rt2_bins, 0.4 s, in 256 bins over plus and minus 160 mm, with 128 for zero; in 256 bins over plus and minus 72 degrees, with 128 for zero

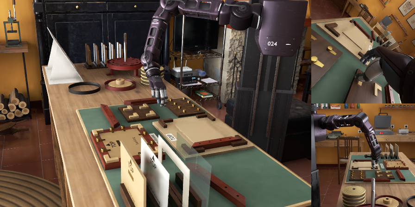R 233 -468 74, 11 6 -99, 86 49 13, 37, tips 12 14 105, 20 64 105, 6 64 106, -8 34 55, -18 33 50. Base. Camera 1548 -271 568, -92 -15 -35, -17 99 2

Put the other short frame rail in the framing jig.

0 125 127 128 128 128 128 138 128 128 128 128 128 128 128 128 128 128 128 128 128 128 128 56 88 129
